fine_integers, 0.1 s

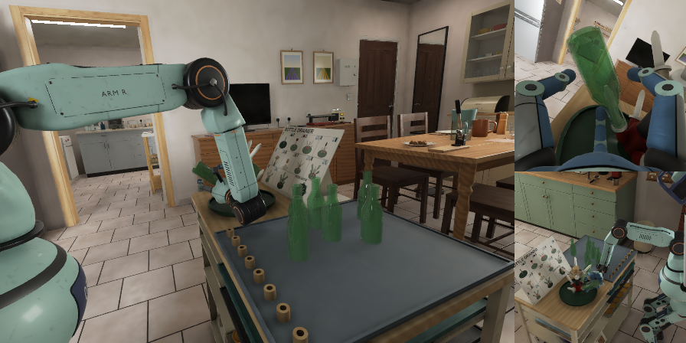R 473 255 114, 10 99 14, 99 -9 -7, 83, tips 0 -48 146, 45 26 147, -41 25 146. Base. Camera 70 -529 344, 59 77 -23, 78 -62 -6
47278,25477,11379,-12009,-10092,-12897,8301,0,-4835,14595,4514,2604,14656,-4127,2461,14648,0,0,0

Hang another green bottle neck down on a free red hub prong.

47276,25476,11372,-12011,-10092,-12895,8505,0,-5018,14655,4419,2484,14659,-4376,2588,14614,0,-5,0
